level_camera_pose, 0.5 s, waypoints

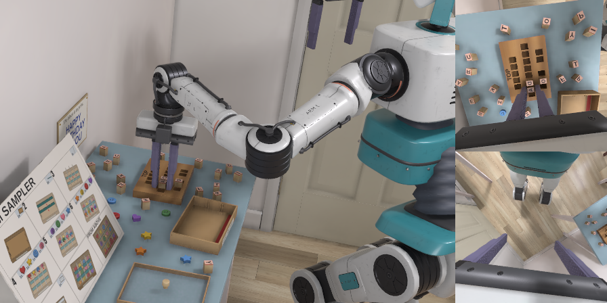R 340 522 1740, 0 100 0, -81 0 -59, 128. L -58 784 1352, 0 100 0, 99 0 -13, 23. Base. Camera 817, 5 45 89, 99 -12 0
R585630685500600500419500441128 L486696588500600500599500487023 B500500500

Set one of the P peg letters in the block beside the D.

R585631685 L490688592500600500596500472029
